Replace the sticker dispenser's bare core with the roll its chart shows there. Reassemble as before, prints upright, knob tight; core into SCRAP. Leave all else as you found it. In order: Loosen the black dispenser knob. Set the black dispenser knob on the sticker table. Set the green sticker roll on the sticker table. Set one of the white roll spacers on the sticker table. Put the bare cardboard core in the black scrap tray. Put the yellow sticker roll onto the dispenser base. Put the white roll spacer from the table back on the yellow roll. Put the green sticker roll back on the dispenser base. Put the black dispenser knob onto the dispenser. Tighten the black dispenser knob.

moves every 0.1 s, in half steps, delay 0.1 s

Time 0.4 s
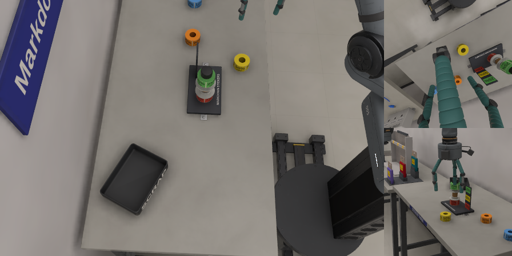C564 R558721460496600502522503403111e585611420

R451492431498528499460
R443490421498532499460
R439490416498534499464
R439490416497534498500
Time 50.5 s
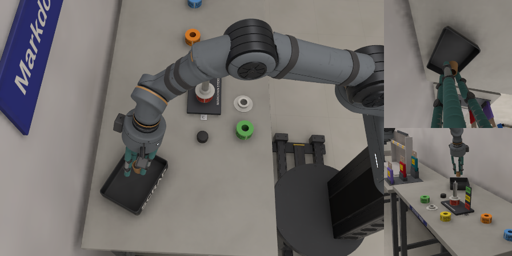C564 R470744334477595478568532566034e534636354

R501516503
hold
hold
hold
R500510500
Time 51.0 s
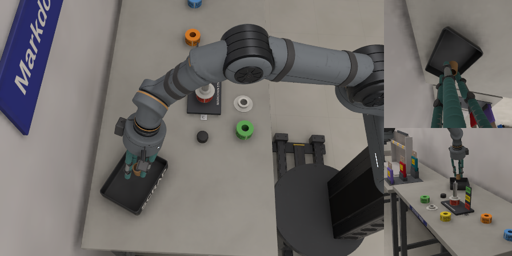C564 R470747334476595478568532566034e533640354

R502522501
R500538500
R499550502
R499550502
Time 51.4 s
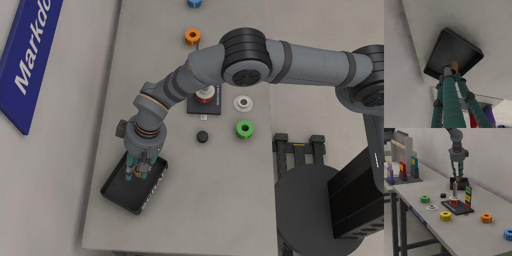C564 R470751334477595478568532566034e532643354

R500538500
R502522501
R500512500500500500512
R500506500
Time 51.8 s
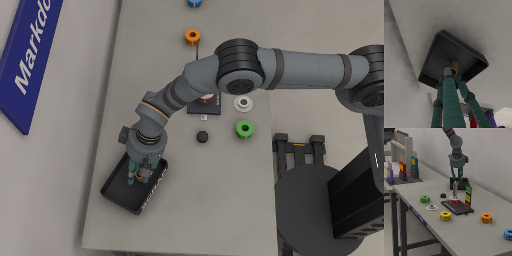C564 R470760335477595478568532566034e530650354

hold
hold
hold
hold
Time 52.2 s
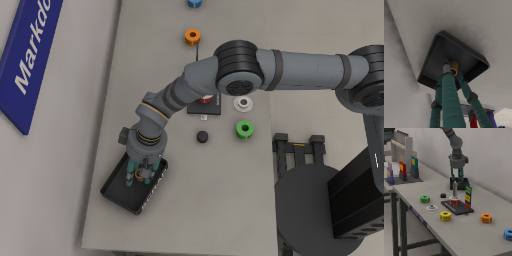C564 R470761335477595478568532566046e530651354

R500486500
R500470500
R500442500500502500500
R502420504501504503500
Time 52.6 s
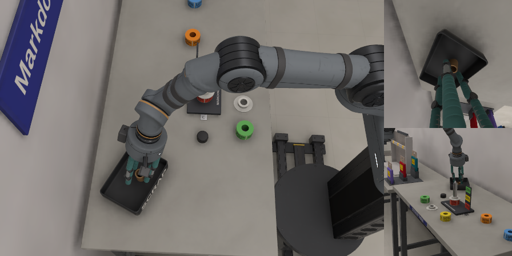C564 R470756335477595478568532565046e531648354

R511404516501512506500
R523404531501518506500
R535412549501520506500
R543430556500520504500
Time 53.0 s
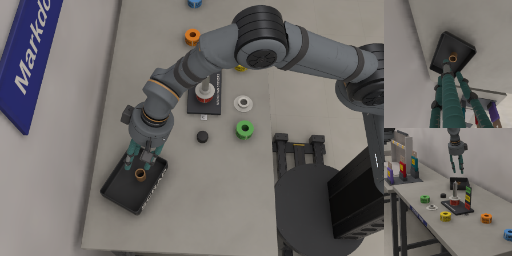C564 R475734341469593482574536557046e540625356

R531462541499512502500
R512490515500504500500
Re496496488
Re494496480
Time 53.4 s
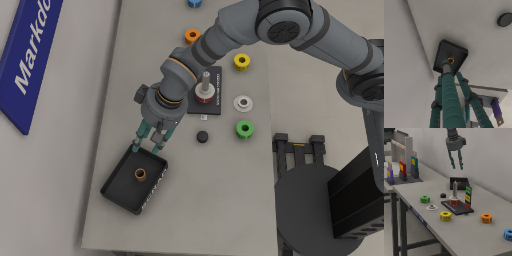C564 R478729346467593483576537553046e544619360

R501500498
Re498500485
hold
Re500502481
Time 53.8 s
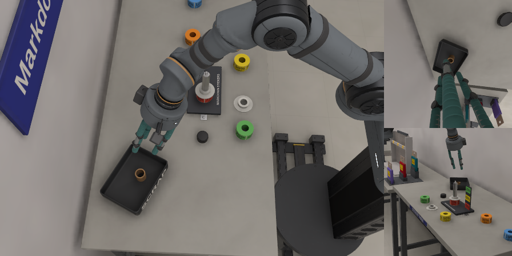C564 R478729346467593483577537553046e543618356

hold
R504498505500502500533e507500485
R526482538501508503500e527478503
R552468567501514506500
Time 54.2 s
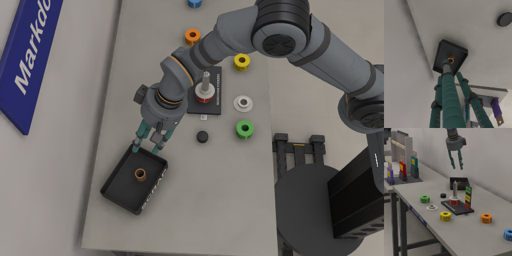C564 R480728349466593484577537551050e546617354

R567466585500516507500
R569474589498516506500
R566484587498516506500
R567490585500514504500
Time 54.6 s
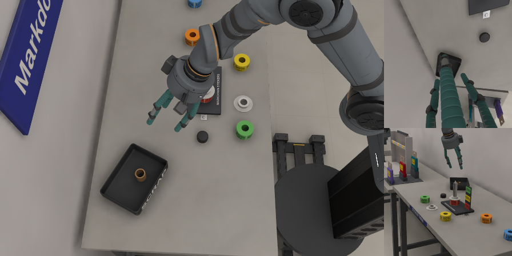C564 R493721365459590487580542542079e555609360

R568494586500512504500
R569496589500512504500
R567498588498512503500
R567500585498512503500
